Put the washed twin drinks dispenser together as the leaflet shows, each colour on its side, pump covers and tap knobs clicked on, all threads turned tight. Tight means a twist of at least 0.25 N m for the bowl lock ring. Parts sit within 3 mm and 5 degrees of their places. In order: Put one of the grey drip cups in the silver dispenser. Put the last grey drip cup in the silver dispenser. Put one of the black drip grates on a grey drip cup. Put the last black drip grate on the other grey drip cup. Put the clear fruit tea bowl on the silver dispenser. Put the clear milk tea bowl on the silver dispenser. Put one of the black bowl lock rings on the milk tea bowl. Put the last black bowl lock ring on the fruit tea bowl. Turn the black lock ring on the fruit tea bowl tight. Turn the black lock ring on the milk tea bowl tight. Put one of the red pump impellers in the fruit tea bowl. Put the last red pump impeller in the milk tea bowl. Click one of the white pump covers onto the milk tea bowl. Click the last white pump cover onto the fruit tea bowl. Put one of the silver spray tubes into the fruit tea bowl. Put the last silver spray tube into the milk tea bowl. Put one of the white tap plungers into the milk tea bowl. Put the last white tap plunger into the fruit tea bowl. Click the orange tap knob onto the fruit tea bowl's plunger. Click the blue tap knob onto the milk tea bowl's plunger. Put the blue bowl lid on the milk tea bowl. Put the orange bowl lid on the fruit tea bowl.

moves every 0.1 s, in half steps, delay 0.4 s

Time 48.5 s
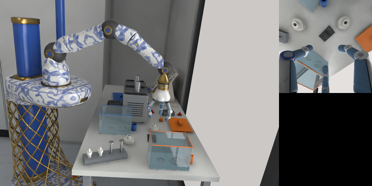C519 R537617516500600500596500526078t500453646i540523647m459524647e467515528

B490538501
B490541501
B489544501
B488546501
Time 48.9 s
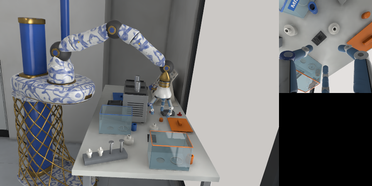C519 R541617530500600500596500527078t500453646i540523647m459524647e471515541

B488546501
B488546501
B488546501
B488546502
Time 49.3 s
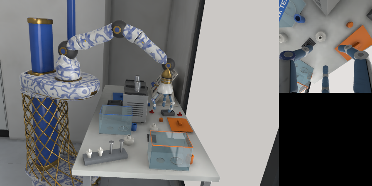C519 R546617549500600500596500527078t500453646i540523647m459524647e476515561

B488546502
B489544501
B490542501
B490541501
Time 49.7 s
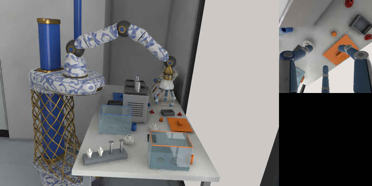C519 R551617570500600500596500527078t500453646i540523647m459524647e481515581

B490538501
B491534501
R499500499 B492530501
B493526501
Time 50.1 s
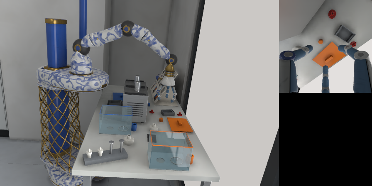C519 R556617589500600500596500528078t500453646i540523647m459524647e486515600

B494523500
B496518500
B497513500
B498508501
